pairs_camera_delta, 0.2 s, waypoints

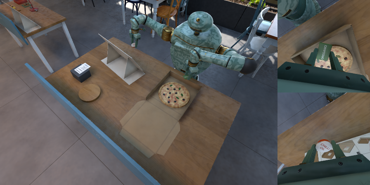R -42 -443 1317, -8 64 76, 58 65 -48, 50. L 380 -127 1109, -1 61 79, 17 78 -60, 39. Base. Camera 924, 0 -60 -80

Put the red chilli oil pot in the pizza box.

R: position x=+0 y=+0 z=+0 grip=-4 | L: position x=+0 y=+0 z=+0 rotation rx=+0.0 ry=+0.0 rz=+0.0 grip=-4 | base forward=+9 left=+42 turn_left=-1.4
